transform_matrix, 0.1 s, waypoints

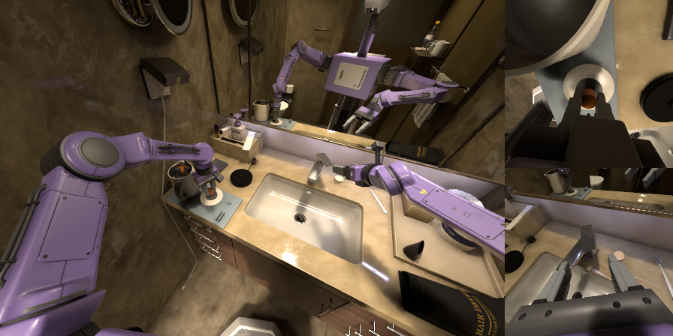R 649 -287 1028, 80 19 -57, 23 -97 0, 65. L 595 261 881, 0 0 -100, 76 -65 -1, 27. Base. Head 7 43. Camera 133 10 1473, 73 9 -68, 12 -99 0
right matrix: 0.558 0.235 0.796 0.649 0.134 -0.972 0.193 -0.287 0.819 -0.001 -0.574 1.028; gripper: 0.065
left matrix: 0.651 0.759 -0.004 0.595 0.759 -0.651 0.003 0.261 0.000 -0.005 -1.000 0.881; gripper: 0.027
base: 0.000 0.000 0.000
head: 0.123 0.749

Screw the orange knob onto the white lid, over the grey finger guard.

right matrix: 0.550 0.232 0.803 0.649 0.136 -0.973 0.188 -0.287 0.824 0.006 -0.566 1.028
left matrix: 0.655 0.756 -0.004 0.595 0.756 -0.655 0.003 0.261 0.000 -0.005 -1.000 0.871; gripper: 0.000
base: 0.000 0.000 -0.001
head: 0.120 0.749
